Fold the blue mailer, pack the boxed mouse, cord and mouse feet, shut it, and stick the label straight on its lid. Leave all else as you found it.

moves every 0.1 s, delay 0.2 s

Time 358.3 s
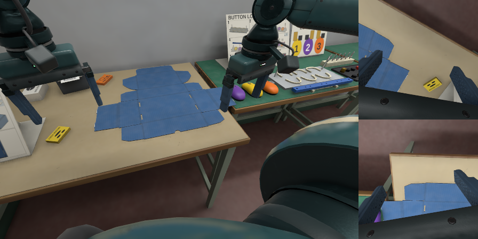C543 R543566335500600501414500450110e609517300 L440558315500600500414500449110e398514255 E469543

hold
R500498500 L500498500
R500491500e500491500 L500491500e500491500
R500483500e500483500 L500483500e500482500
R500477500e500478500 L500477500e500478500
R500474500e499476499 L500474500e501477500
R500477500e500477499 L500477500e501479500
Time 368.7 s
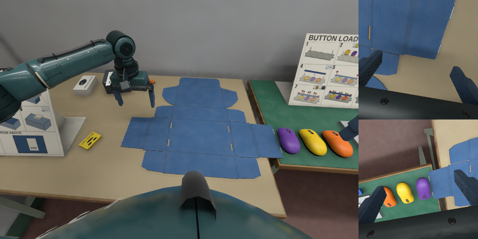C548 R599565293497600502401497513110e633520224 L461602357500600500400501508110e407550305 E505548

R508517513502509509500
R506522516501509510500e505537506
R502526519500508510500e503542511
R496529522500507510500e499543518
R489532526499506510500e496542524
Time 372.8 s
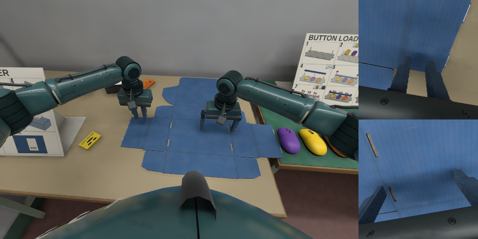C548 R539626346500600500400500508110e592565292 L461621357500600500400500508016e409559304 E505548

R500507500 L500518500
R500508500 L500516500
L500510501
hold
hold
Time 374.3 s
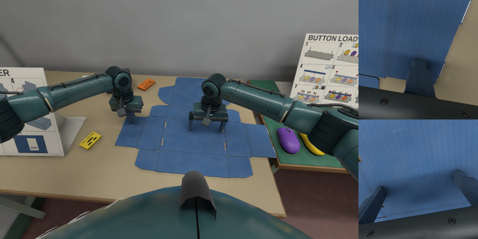C548 R528628347500600500400500508110e583566296 L451628358500600501400500508000e404561301 E505548

R492506500 L490506500
R486506500 L484506501
R484506501 L482506501
R486506501 L483507501
R491506501 L488507500
hold
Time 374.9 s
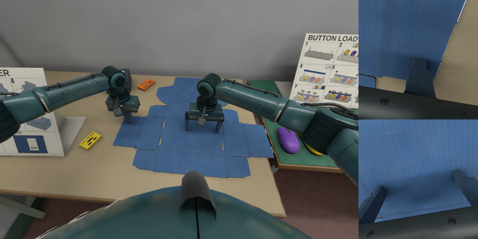C548 R522628348500600500400500508110e578566298 L446628359500600501400500508000e402560300 E505548

hold
hold
R500494499 L496494501
R504483499 L500483505
R514484499500501500500 L513484516
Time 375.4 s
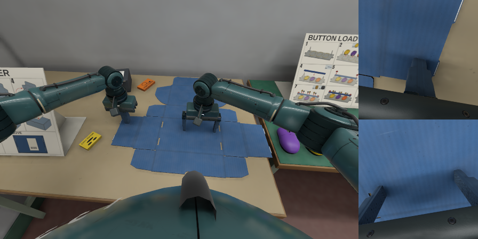C548 R522626347500600500400500508110e578565297 L445626359500600500400500508000e401560299 E505548

R521496498 L524494526500501500500
R516507499 L528501532
R507512500 L528504533
R502514500 L522505526
R501513500 L515507517
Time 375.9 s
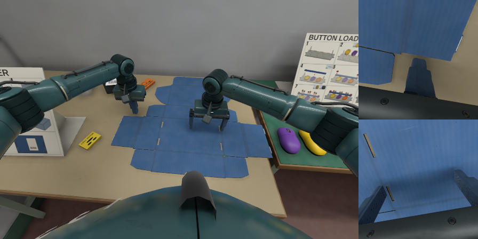C548 R529626346500600500400500509110e584565296 L456624372500600499400500509000e419559308 E505548

R500508500 L508511510
L503514504
L500511501
hold
hold
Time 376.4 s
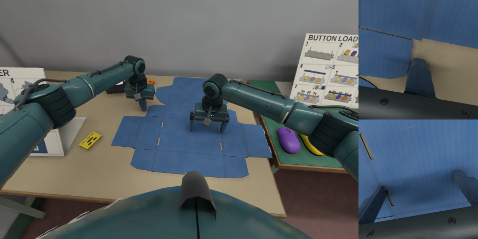C548 R529628347500600500400500509110e584566296 L461628377500600500400500509000e429561311 E505548

R500512500 L505502500
R500517500 L509501498
R500518500 L508498499500501500500
L505495500
L508486500
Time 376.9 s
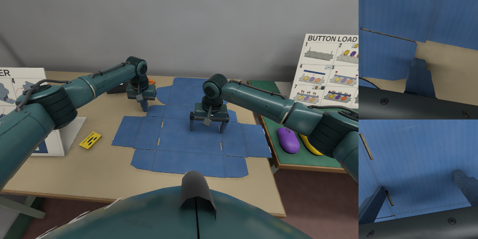C548 R529628347500600500400500509110e584567296 L462628377499600501400498509000e430561311 E505548

L511477499e497487504
L518473499
L524473498
L529477498
L528483498
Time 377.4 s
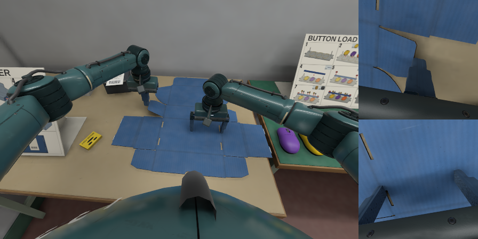C548 R529628347500600500400500509110e584567296 L467615377499600501400498509000e430555313 E505548

L516489499
L501494501500500497500
L487501503502500491500
L478510504504500485500
L476517504505500483500
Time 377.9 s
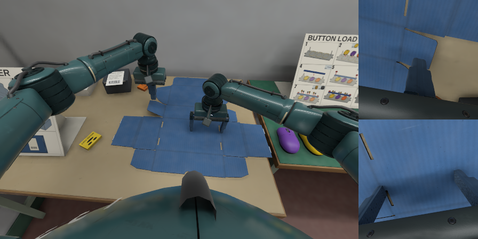C548 R529628347500600500400500509110e583567296 L472609376505600503401505510000e428553313 E505548

L479521504505500483500
L484525504505500483500e471518481
L489526503505500484500e478517483
L501519502503500490500
L513509502502500496500
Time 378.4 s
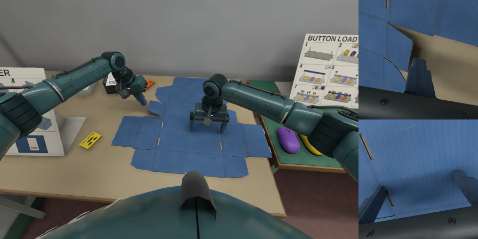C548 R529628347500600500400500509110e583567296 L462621377538592513408536512000e410563303 E505548

L523494503503499499500
L528484503503499500500
L532481501503499501500
L534485499503499502500
L536493499503499502500
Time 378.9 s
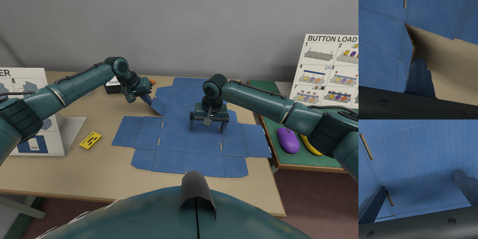C548 R529628347500600500400500509110e583567296 L474616377539590518408537513000e412563305 E505548

L538501499503500502500
L536511498
L532520499500500501500e522505505
L524527499e520507504
L516527500
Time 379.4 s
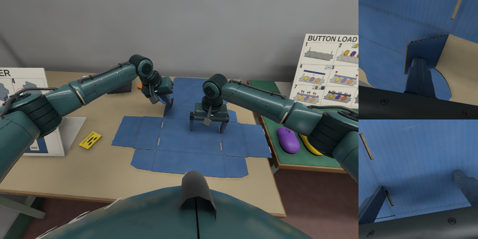C548 R529628347500600500400500509110e583567296 L495619375535591523407533514000e423564309 E505548

L508519501
L503508501
hold
hold
hold
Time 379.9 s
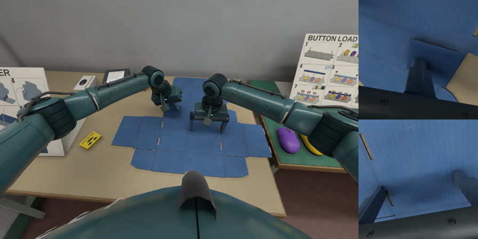C548 R529628347500600500400500509110e583567296 L498624375536591523407533514000e428567309 E505548

hold
L500503502
L499505503
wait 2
L499500503
R500518500500500499500 L492489503
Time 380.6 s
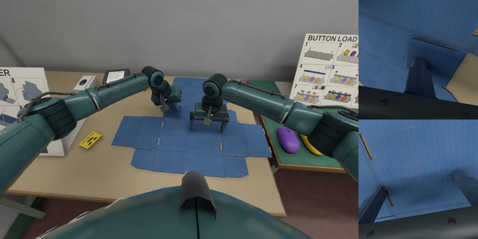C548 R529628347500600500400500509110e583567296 L498625375536591522407533514000e428567309 E505548

R500518500500500498500 L484477503
Re496502500 L481477503
L481481500
L485477486
L490473473
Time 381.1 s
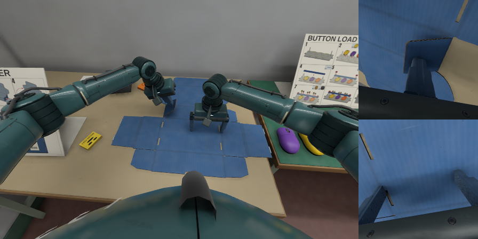C548 R529628347500600500400500509110e583566296 L489613374536591523407533514000e420563308 E505548

L495480469499503502500
L499493469498507504500
L504503465498511506500e492495498
L507508458498514508500
L509510456498515509500
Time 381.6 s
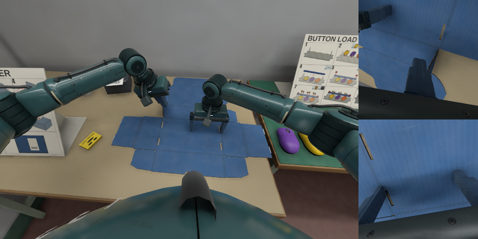C548 R529628347500600500400500509110e583566297 L488606357532593519407528523000e409559304 E505548

L508511455497516509500
L508510456497516509500
L508510456498516509500
L508510456498515509500
L508510456498515509500e513500506
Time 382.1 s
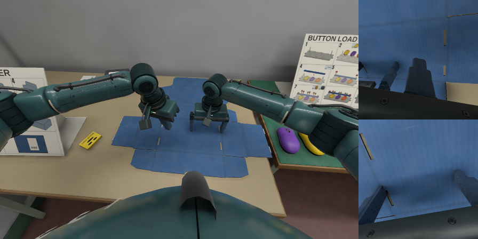C548 R529628347500600500400500509110e583566297 L492610332520598508414513549000e410560305 E505548

L508510455497516509500e516501507
L508510456497515509500e521502508
L508512458498514509500
L507515463498513507500
L504524474498509505500
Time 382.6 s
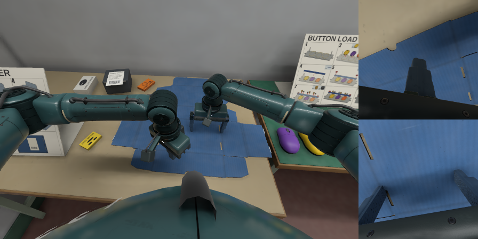C548 R529628347500600500400500509110e583566297 L497616306504600502430501571000e420561308 E505548

L501531487
L500529496
L500522500
L500512502
L500505502
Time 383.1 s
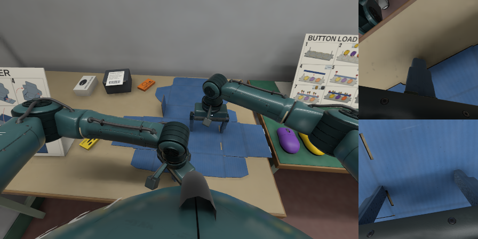C548 R529628347500600500400500509110e583566297 L497629298499600500436499577000e424569307 E505548

hold
hold
L501504508
L503503513
L503501514
L501496508
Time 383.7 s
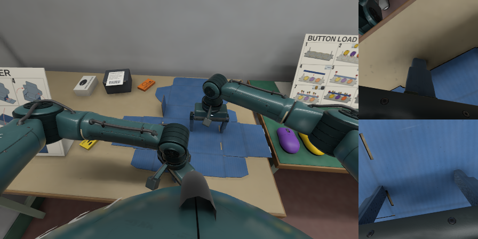C548 R529628348500600500400500509110e583566297 L498629300499600500436500577000e424568307 E505548

L502484510
L502473514
L503469521
L504469528
L505474534502500499500
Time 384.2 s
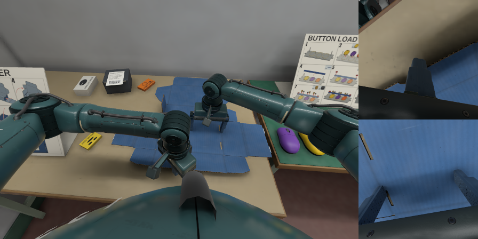C548 R529628348500600501400500509110e583566297 L498619303499600499436500577000e424564309 E505548

L505480535
L503486523e500486504
L500493506503500498500e496492501
R501518498499500498500 L492502487508500497500
L483513475513500496500
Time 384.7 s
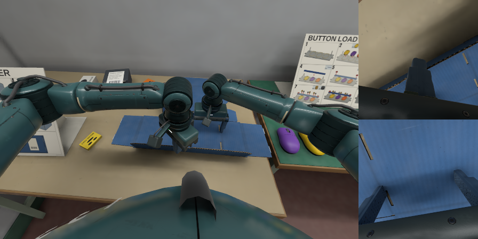C548 R528628348500600501400500509110e583566296 L499609313500600501436499577000e424556311 E505548

L480524474514500495500
L481530478514500495500
L485527486511500496500
L490520495508500497500
L496512505504500498500
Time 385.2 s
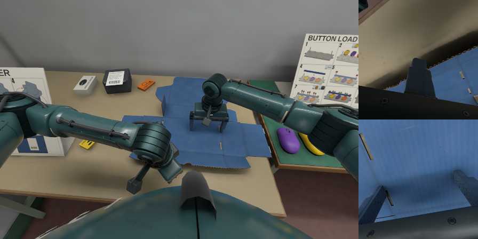C548 R529628348500600501400500509110e583566297 L490620301508596525435485575000e413564305 E505548

L500504514500501498500
L502491524499501494500
L503481529498501490500
L502481528493498491500
L501487526487494493500
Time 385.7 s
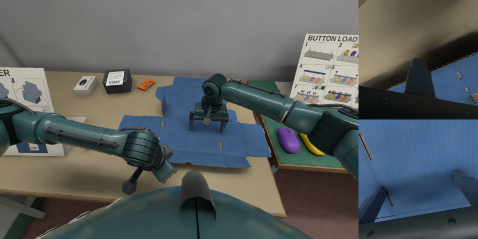C548 R529628348500600501400500509110e583566297 L489618308518595527435490576000e405562302 E505548

L501490524484493494500e494488500
L502493525483492494500
L502496527484491494500
L501500527485490494500
L502506531488487495500
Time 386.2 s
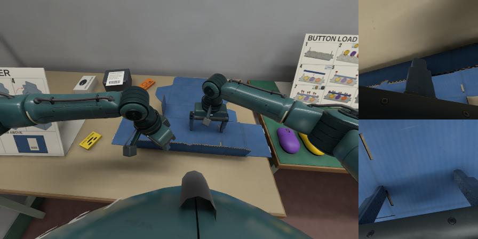C548 R529628348500600501400500509110e583566297 L491612320528596503427519565000e402557301 E505548

L502513535492484497500
L502521533494483499500
L501527530494483501500
L500528522495485501500
L499529518496487501500
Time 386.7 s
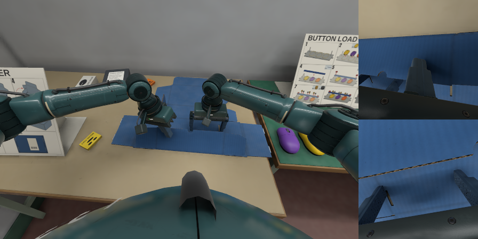C548 R529628348500600501400500509110e583566297 L492618335534594496414533539000e408561303 E505548

R500502503500500500500 L499499496501505501500
hold
hold
hold
hold
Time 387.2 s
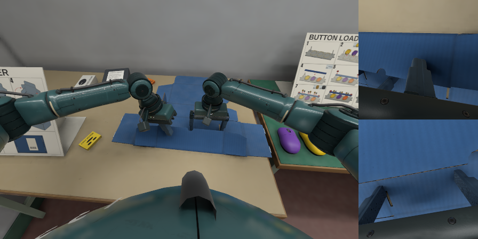C548 R529628348500600501400500509110e583565296 L492618336535594496414533538000e407561302 E505548

L500508504499499501500
L500512508498498501500
L500514511498497501500
R500503500 L499517511498496501500
R500508501 L499521508498495502500
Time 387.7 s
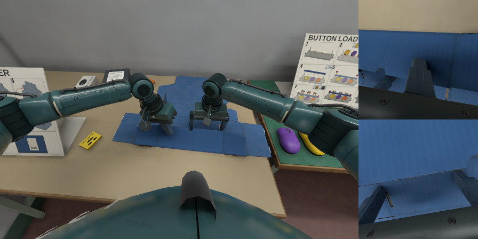C548 R529628348500600501400500509110e583566296 L493619339535594496413534536000e409562303 E505548

R500513501 L498525506497495502500
R500514501 L498524505497496502500
L498523504
hold
hold
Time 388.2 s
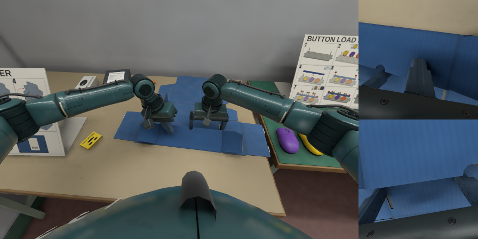C548 R529628349500600501400500509110e583566297 L493622342536593496411535530000e411564304 E505548

hold
hold
L498508502496493502500
L497501502493487502500
L496491496494489502500e496492501
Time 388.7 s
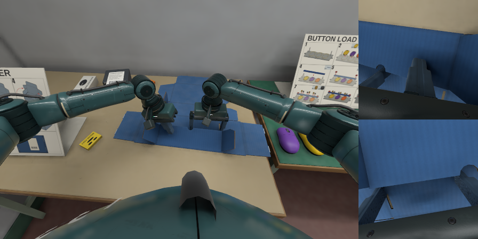C548 R529628348500600501400500509110e583566297 L493622342535594496410534526000e411564304 E505548

L495483489497494502500
L494484484498497501500
L492488482499499501500
L483492478502500503500
L476494475505499505500
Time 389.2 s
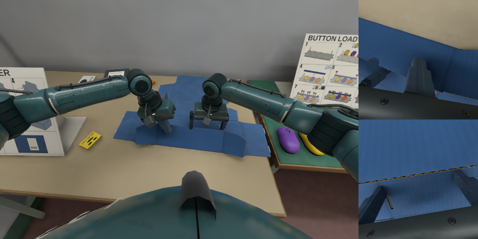C548 R529628348500600500400500509110e583566297 L489614333533594496407533514000e406560302 E505548

L477499479506499505500
L481505485506499505500
L479513486507499506500
L475518487509499507500
L477516491508499506500
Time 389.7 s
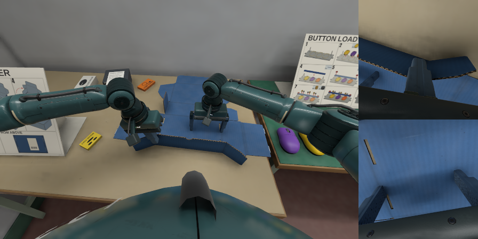C548 R529628348500600500400500509110e583566297 L478615323524597508404522515000e394558295 E505548

L480512497506499504500
L479506510503499500500
L479501523499500495500e486490487
L486498532496501492500
L496498536495502491500
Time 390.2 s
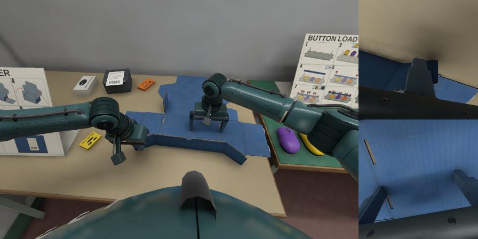C548 R529628348500600500400500509110e583566297 L466619325521596517403519516000e386556287 E505548

L507499536494502494500
L516499533493501498500
L525500527493500501500
L531500520494500503500
L534500510494501504500
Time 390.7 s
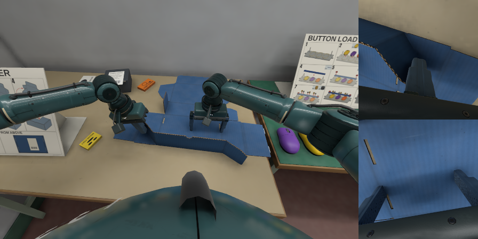C548 R529628348500600500400500509110e583566297 L471618342529595505405528515000e395557295 E505548

L535500501494501504500e534498523
L533500490496500503500
L530500482498500501500
L523502476499500500500
L516504476
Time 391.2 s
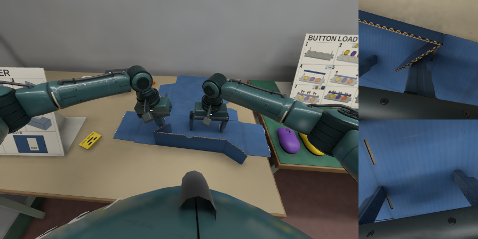C548 R529628348500600500400500509110e583566297 L490617338524597497404524514000e411557306 E505548

L508503485
hold
L500502500
hold
L499500503
L492492513
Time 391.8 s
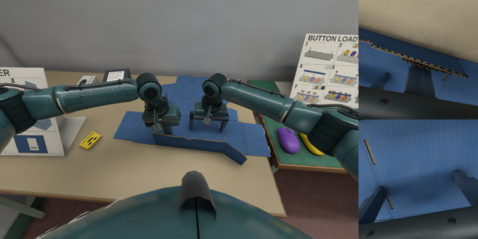C548 R529628348500600500400500509110e583566296 L493618332524597497404524513000e411559306 E505548

L484483524
L480479523
L480477516
L481477511501500500500
L485479511503500500512
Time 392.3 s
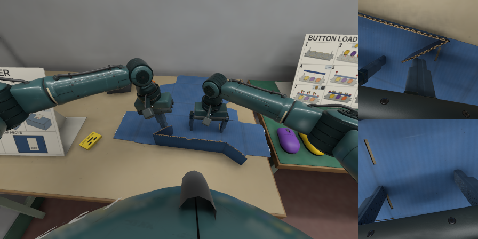C548 R529628348500600500400500509110e583566296 L485608341524597497404524513000e408554305 E505548

L493490525505500502500e503489504
L500500541506499505522
L504505548507499507500
L504505549507499508515
L504505549508499508500
